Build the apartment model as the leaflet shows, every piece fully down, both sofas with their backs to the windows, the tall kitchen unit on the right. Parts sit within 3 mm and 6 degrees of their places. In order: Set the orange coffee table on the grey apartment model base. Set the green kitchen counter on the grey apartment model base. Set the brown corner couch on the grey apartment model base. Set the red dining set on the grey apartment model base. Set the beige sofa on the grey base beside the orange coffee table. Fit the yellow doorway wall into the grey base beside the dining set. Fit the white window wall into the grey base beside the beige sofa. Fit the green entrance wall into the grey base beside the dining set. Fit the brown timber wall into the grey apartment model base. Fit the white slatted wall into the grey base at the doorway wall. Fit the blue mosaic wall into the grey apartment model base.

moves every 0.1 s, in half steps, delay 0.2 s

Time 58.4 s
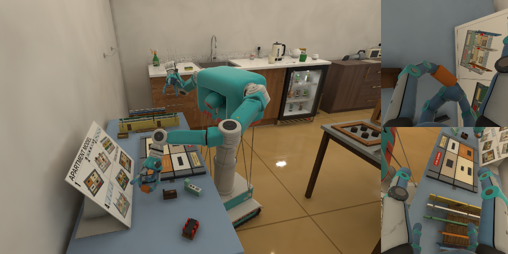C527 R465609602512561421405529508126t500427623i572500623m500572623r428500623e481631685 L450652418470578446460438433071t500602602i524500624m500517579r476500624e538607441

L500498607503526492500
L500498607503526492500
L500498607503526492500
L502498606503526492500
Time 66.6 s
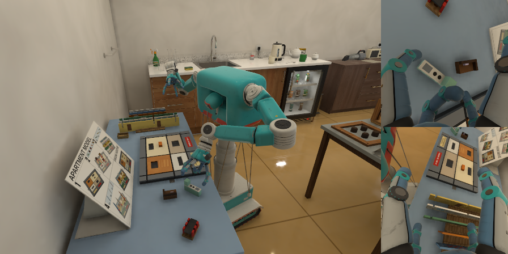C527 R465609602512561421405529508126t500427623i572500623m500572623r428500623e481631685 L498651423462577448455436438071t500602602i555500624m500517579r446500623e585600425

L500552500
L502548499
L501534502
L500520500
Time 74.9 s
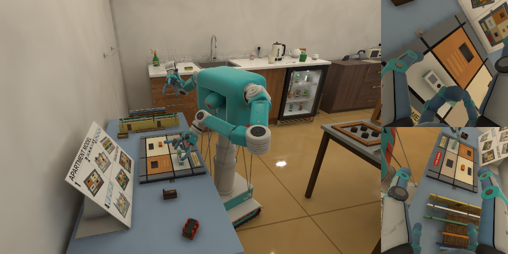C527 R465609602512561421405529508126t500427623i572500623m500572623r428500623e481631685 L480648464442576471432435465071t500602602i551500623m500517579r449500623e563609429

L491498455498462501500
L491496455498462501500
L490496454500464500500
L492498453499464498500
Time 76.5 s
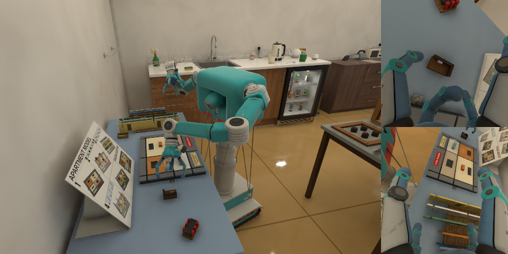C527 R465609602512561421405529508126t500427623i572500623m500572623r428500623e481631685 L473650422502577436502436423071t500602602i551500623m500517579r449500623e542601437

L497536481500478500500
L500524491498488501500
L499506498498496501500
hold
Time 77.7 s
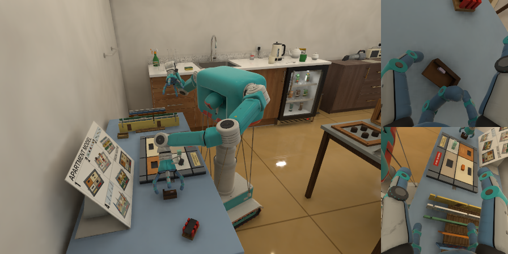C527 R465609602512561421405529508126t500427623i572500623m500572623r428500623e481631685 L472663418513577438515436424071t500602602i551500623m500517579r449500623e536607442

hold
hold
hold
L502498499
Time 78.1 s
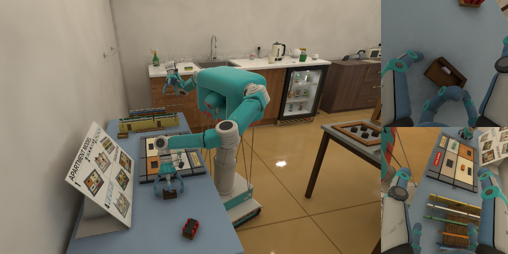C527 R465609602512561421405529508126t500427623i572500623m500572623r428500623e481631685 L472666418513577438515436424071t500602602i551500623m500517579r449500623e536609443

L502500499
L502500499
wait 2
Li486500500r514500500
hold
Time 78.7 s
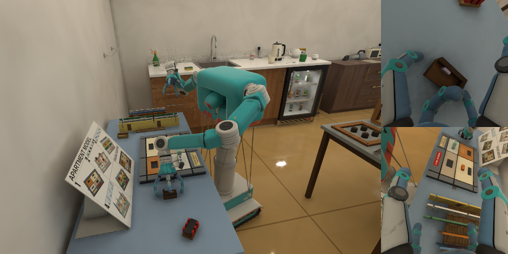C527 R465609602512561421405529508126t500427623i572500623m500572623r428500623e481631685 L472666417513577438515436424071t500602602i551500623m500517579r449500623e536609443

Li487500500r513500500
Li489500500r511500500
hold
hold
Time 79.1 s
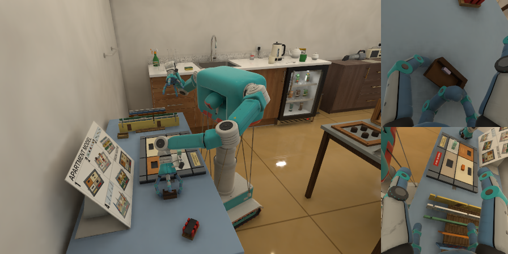C527 R465609602512561421405529508126t500427623i572500623m500572623r428500623e481631685 L472666417513577438515436424071t500602602i537500623m500517579r463500623e536609443

Li495500500r505500500
Li493500499r508500499
Li490500498r510500498
Li489500497r512500497
Lr513500497
Li488500497
L500496500
L501482502500504500500
L500466504500510500500
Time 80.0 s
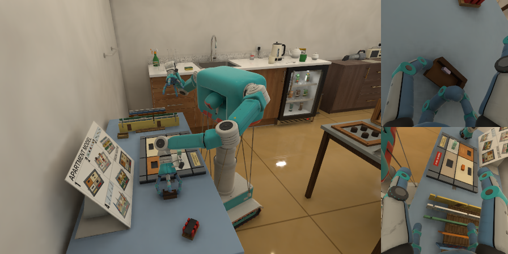C527 R465609602512561421405529508126t500427623i572500623m500572623r428500623e481631685 L472666417513577438515436424071t500602602i534500624m500517579r467500624e536609443

L496452515502520499500
L489450528504530498500
L484460535504534498500
L484472539504536498500
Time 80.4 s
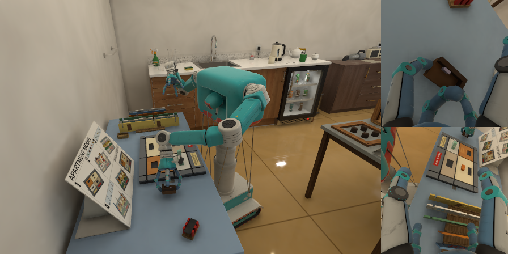C527 R465609602512561421405529508126t500427623i572500623m500572623r428500623e481631685 L471658421504578437503437422071t500602602i534500624m500517579r467500624e539604439

L483482542504538498500
L481488543504538498500
L480492544505538497500
L481494543504536496500
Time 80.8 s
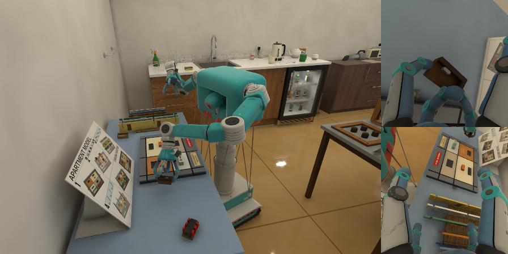C527 R465609602512561421405529508126t500427623i572500623m500572623r428500623e481631685 L466654430488579440480439423071t500602602i534500624m500517579r467500624e541601438

L483496542503536496500
L481496543503538496500
L480496541503538496500
L480496541503538496500
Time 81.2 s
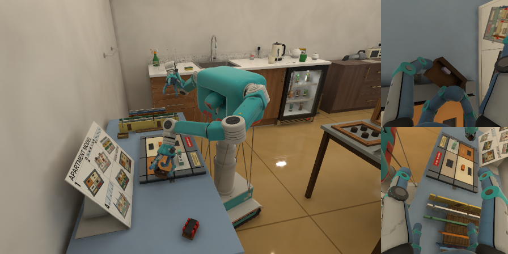C527 R465609602512561421405529508126t500427623i572500623m500572623r428500623e481631685 L462653439475581448458442430071t500602602i534500624m500517579r467500624e541600437

L481496543501538497500
L481496543501538497500
L480498541503536496500
L481498543503538496500
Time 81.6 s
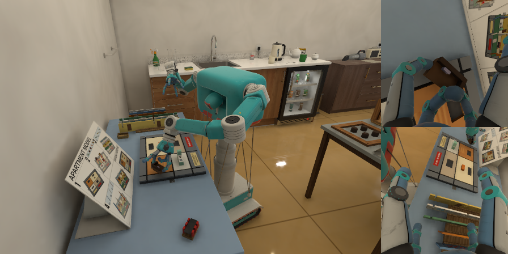C527 R465609602512561421405529508126t500427623i572500623m500572623r428500623e481631685 L457653448463583457438444445071t500602602i534500624m500517579r467500624e540600437

L481496543501538497500e489492505
L481496543501536497500e489490505
L479498542500536496500
L480502541500538496500
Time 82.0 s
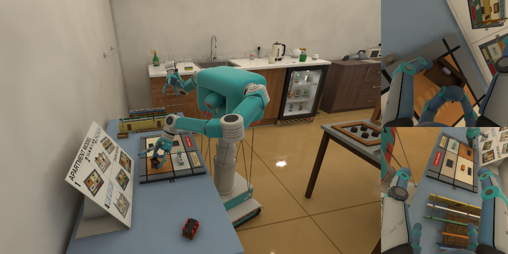C527 R465609602512561421405529508126t500427623i572500623m500572623r428500623e481631685 L452653458455584469424446464071t500602602i534500624m500517579r467500624e539598438

L484512535501534497500
L488520526501528497500
L494514514499516498500
hold
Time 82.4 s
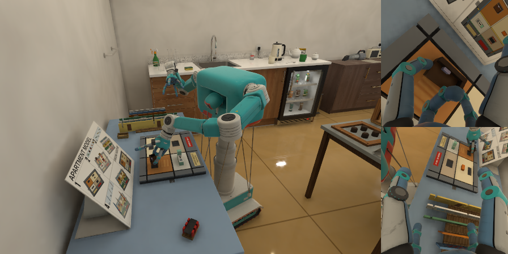C527 R465609602512561421405529508126t500427623i572500623m500572623r428500623e481631685 L448656465452585481416449484071t500602602i534500624m500517579r467500624e537599440

hold
hold
L503506501
L504516500499500498500
L504514500
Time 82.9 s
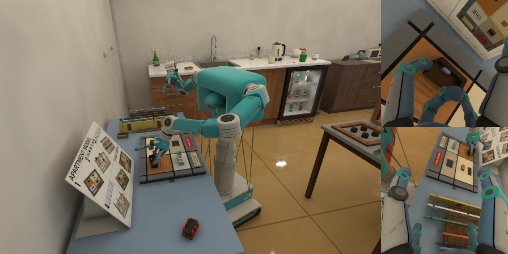C527 R465609602512561421405529508126t500427623i572500623m500572623r428500623e481631685 L448657466451585482415449486071t500602602i534500624m500517579r467500624e536600440

L503506501
L501502502
L501502502
L498500501
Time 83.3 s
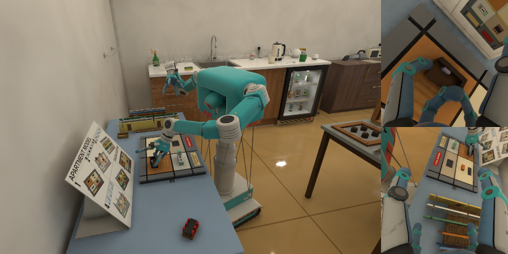C527 R465609602512561421405529508126t500427623i572500623m500572623r428500623e481631685 L449660466452586481415449487071t500602602i534500624m500517579r467500624e536601441

L496498502
L497498504499500503500
L501498502501500506500
L503502501504500513500
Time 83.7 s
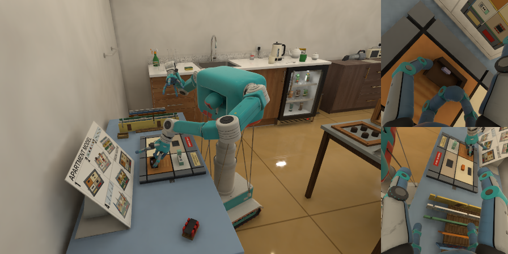C527 R465609602512561421405529508126t500427623i572500623m500572623r428500623e481631685 L448660466452586481415449487071t500602602i534500624m500517579r467500624e536602441

L504504500506500517500
L506506499506502517500
L504506498505502515500
L504504498504500512500i496500499r502500499
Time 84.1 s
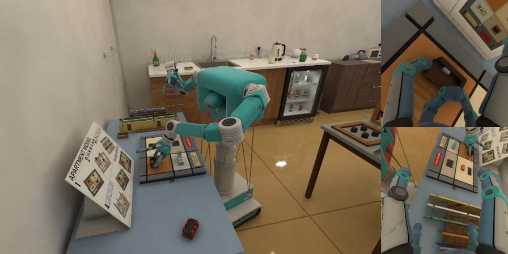C527 R465609602512561421405529508126t500427623i572500623m500572623r428500623e481631685 L448661466444581484420442485071t500602602i534500624m500517579r467500624e541605438

L504502498501500506500i494500498
Li492500497r504500498
L503500501500500500500i490500497r506500497
Li489500497r508500497
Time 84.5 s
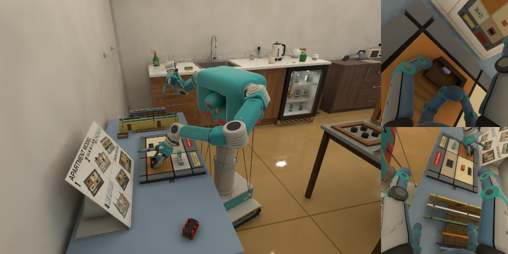C527 R465609602512561421405529508126t500427623i572500623m500572623r428500623e481631685 L449662466438577486425436484071t500602602i534500624m500517579r466500623e543607437

Li487500497r511500498
L501500502i499500499r499500499
Li505500499r493500499
Li509500499r491500499
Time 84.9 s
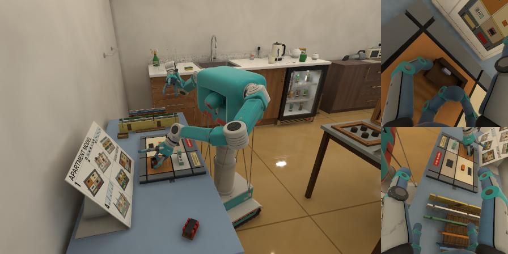C527 R465609602512561421405529508126t500427623i572500623m500572623r428500623e481631685 L449662466438577486425436484071t500602602i533500623m500517579r466500623e543607437

Li511500500r489500500
Li514500501r486500501
Lr489500501
Li506500501r494500501
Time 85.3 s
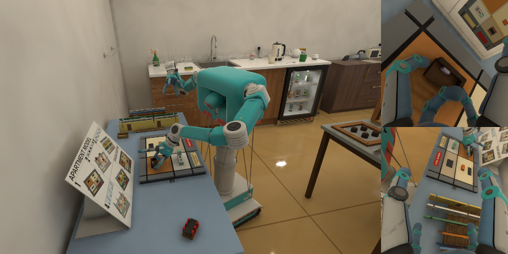C527 R465609602512561421405529508126t500427623i572500623m500572623r428500623e481631685 L449662466438577486425436484071t500602602i543500622m500517579r456500622e543607437

Li498500502r501500502
Li491500502r508500502
Li491500501
hold
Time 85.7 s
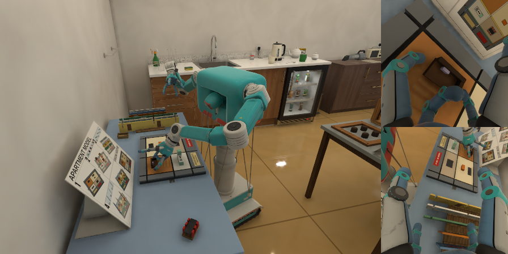C527 R465609602512560421405529508126t500427623i572500623m500572623r428500623e481631685 L449662466438577486425436484071t500602602i547500624m500517579r453500624e543607437

hold
hold
L501482497i497500500
L503464492500496500500i498500500r503500500
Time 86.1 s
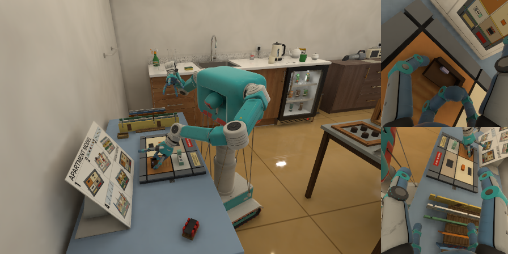C527 R465609602512560421405529508126t500427623i572500623m500572623r428500623e481631685 L449662467437577487425436484071t500602602i541500624m500517579r456500624e543607437

L514450470498490501500i498500500r502500500
L529456447500482500500e530464476
L541470426500476500500e543472474
L545488412500474500500i499500500e552484474
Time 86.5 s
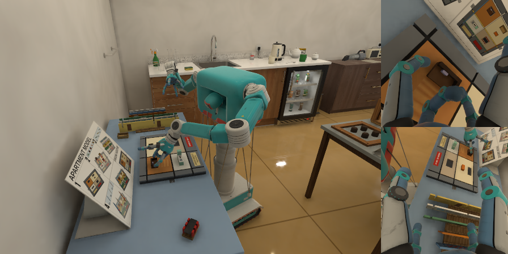C527 R465609602512561421405529508126t500427623i572500623m500572623r428500623e481631685 L452654460439577482426436479071t500602602i538500624m500517579r459500624e547601434

L549496406500474500500
L550498408500474500500
L550498408500472500500
L549498406500472500500
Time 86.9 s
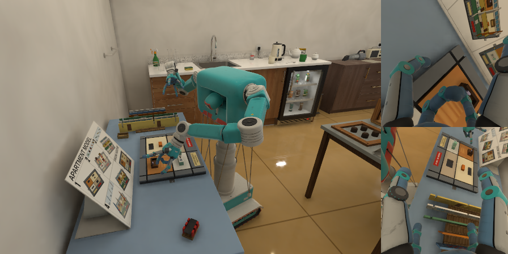C527 R465609602512561421405529508126t500427623i572500623m500572623r428500623e480631685 L462653440443577471432436465071t500602602i538500624m500517579r460500624e559599429

L547498407498474501500
L547498407498474501500e540484491
L550498408500472500500
L550496408500472500500
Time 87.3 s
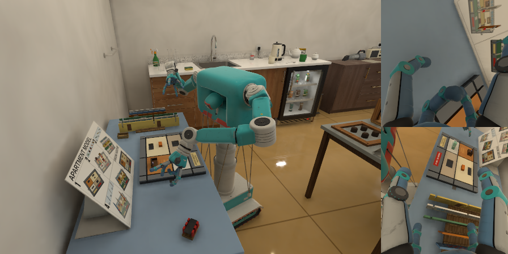C527 R465609602512560421405529508126t500427623i572500623m500572623r428500623e481631685 L473653420450577459440436452071t500602602i538500624m500517579r460500624e569596426

L550500408500472500500
L548498404500472500500
L549498406500474500500
L550498408499474498500
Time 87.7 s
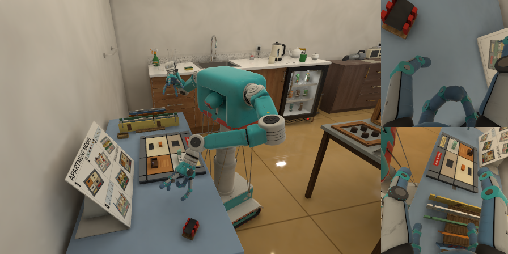C527 R465609602512561421405529508126t500427623i572500623m500572623r428500623e481631685 L484653399460577450452436440071t500602602i538500624m500517579r460500624e576595425

L545498412497474499500e506492499
L539502422498476501500
L529512443498482501500
L521522465500488500500
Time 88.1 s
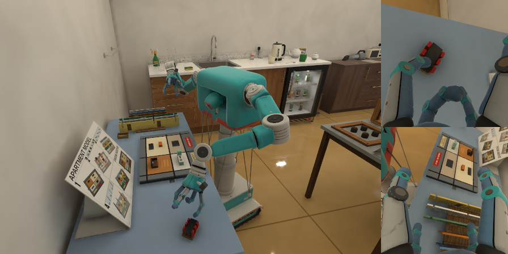C527 R465609602512560421405529508126t500427623i572500623m500572623r428500623e481631685 L493653380470577443464436433071t500602602i538500624m500517579r460500624e578593425

L510514484
hold
hold
hold
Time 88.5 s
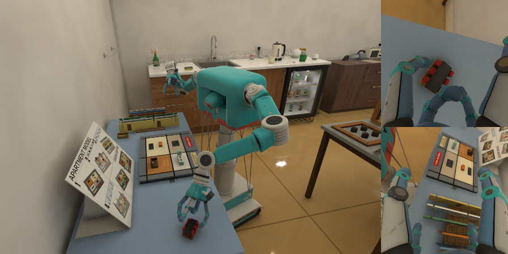C527 R465609602512561421405529508126t500427623i572500623m500572623r428500623e481631685 L496657375473577442467436431071t500602602i538500624m500517579r460500624e578595425

L501512502501498502500
L499524503499498503500
L499526503
L499522503
L501518502
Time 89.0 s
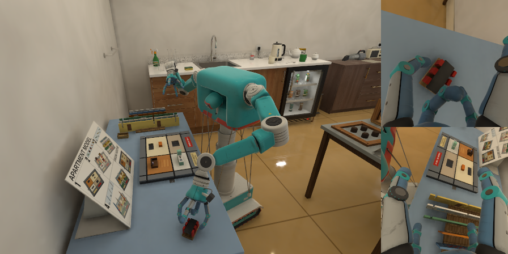C527 R465609602512561421405529508126t500427623i572500623m500572623r428500623e481631685 L496660375473576441469435430071t500602602i538500624m500517579r460500624e577598425

L502514499
hold
L501500502
hold
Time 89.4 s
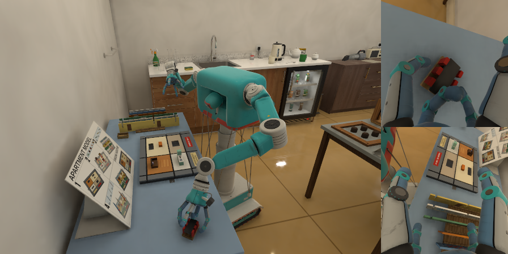C527 R465609602512561421405529508126t500427623i572500623m500572623r428500623e481631685 L496664375473576441469435431071t500602602i538500624m500517579r460500624e577600426

hold
Li492500499r509500499
Li488500499r512500499
Li489500499r512500499
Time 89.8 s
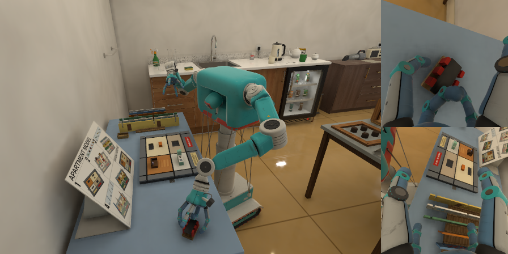C527 R465609602512561421405529508126t500427623i572500623m500572623r428500623e481631685 L496665375473576441469435431071t500602602i536500624m500517579r461500624e577600426

Li493500499r509500499
hold
hold
Li498500500r504500500
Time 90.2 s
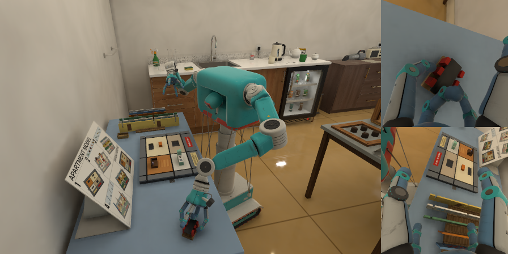C527 R465609602512561421405529508126t500427623i572500623m500572623r428500623e481631685 L496664375473576441469435431071t500602602i526500623m500517579r473500623e577600426

Li497500500r505500500
Li495500499r507500499
Li494500499r508500498
Li493500498
Li492500497r507500497
L500494500i491500496
L500482500500502500500
L501464502500506500500
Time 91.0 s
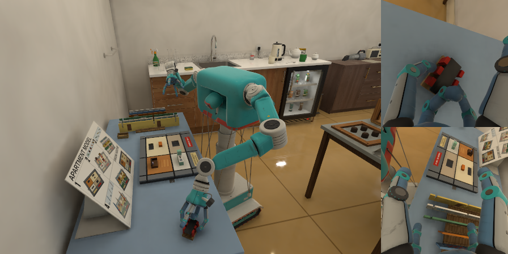C527 R465609602512561421405529508126t500427623i572500623m500572623r428500623e481631685 L496664375473576441469435431071t500602602i526500623m500517579r475500624e577600426

L499442512500512500500
L498428523502520499500
L497428542501528497500
L492434560499534498500
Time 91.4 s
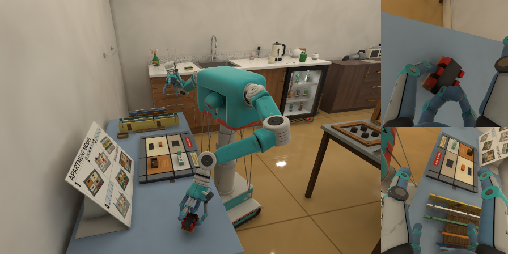C527 R465609602512561421405529508126t500427623i572500623m500572623r428500623e481631685 L496654378468577444462436433071t500602602i525500623m500517579r474500624e581594425

L491450572501536497500
L490464574501536497500
Re501500502 L489476575501538497500e519474502
L488482573499538498500
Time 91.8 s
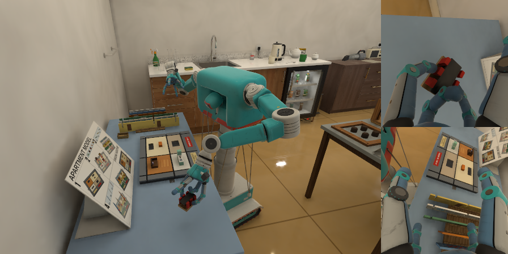C527 R465609602512561421405529508126t500427623i572500623m500572623r428500623e481631685 L493643392456577454445436446071t500602602i525500623m500517579r474500624e587587425

L489488575499538498500
L489492575501536497500
L489496575501536497500
L489496575500538500500
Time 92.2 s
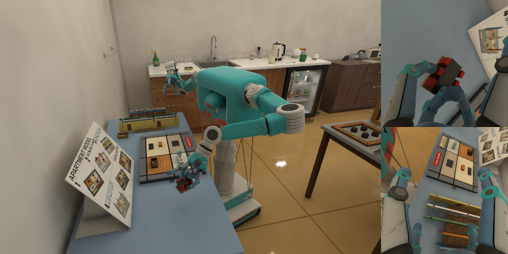C527 R465609602512561421405529508126t500427623i572500623m500572623r428500623e481631685 L490641409446578467431437464071t500602602i525500623m500517579r474500624e590583425

L490498574499538498500
L490498574499536498500
L487498576499538498500
L487498576499538498500e488496499
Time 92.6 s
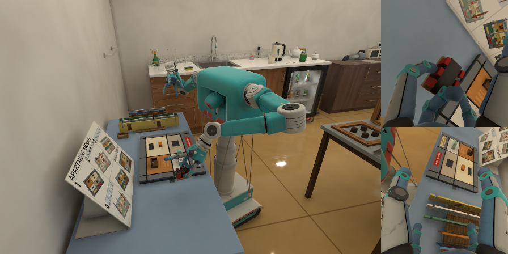C527 R465609602512561421405529508126t500427623i572500623m500572623r428500623e481631685 L488640425440578482423438485071t500602602i525500623m500517579r474500624e590583425

L489496575499538498500
L488496573499536498500
L486496574500536500500
L489498575498538501500
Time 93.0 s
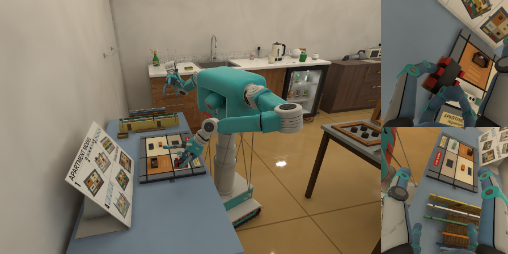C527 R465609602512561421405529508126t500427623i572500623m500572623r428500623e480631685 L485640442439579499421439508071t500602602i525500623m500517579r474500624e586583425

L489498575497538499500
L489496575499538498500
L487496576499538498500
L486498574498536501500e456504502
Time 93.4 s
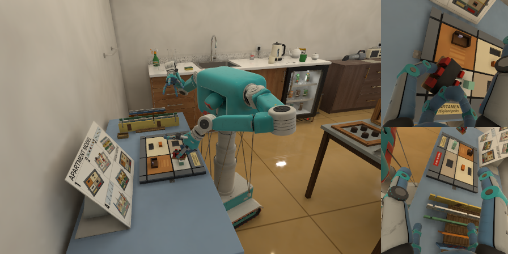C527 R465609602512561421405529508126t500427623i572500623m500572623r428500623e480631685 L482640459441579515426440530071t500602602i525500623m500517579r474500624e580585425

Re504502498 L487498576498536501500e455506505
L489496575498538501500e455512505
L488496573498538501500e452508506
L489500575497536499500e446510509
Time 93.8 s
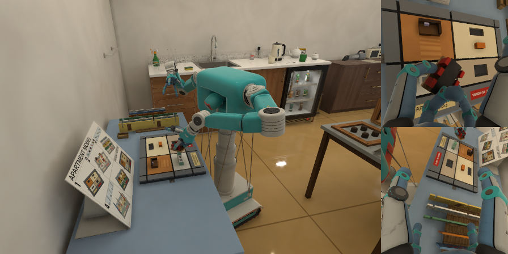C527 R465609602512561421405529508126t500427623i572500623m500572623r428500623e480631685 L479640475447580529438440550071t500602602i525500623m500517579r474500624e571587426

L486496574497536499500
L487498576498536501500
L487500576498536501500
L487502576498538501500
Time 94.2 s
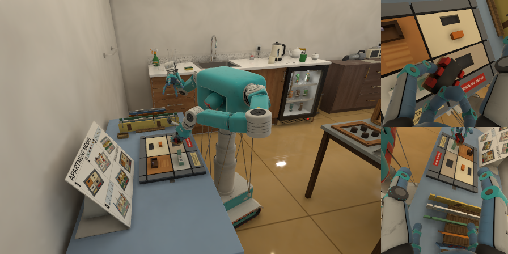C527 R465609602512561421405529508126t500427623i572500623m500572623r428500623e480631685 L476640492457580541454441567071t500602602i525500623m500517579r474500624e558590428

L488510573498538501500
L488520573499536503500
L489536566499534503500
L489550555498530501500
